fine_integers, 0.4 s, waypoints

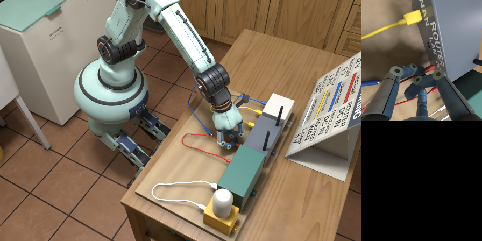R 547 -149 911, 37 1 -93, 61 -76 23, 9, tips 0 -1 138, -17 -10 95, -13 9 139. Base. Camera 767 -814 1825, -35 55 -76, 86 51 -3
54736,-14916,91070,27840,10429,5330,859,0,-99,13786,-1745,-1014,9517,-1293,893,13883,0,0,0

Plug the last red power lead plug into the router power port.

55611,-15035,91135,27782,10419,5393,844,0,1130,12789,-1737,-1001,9508,-530,49,13337,15,-2,1
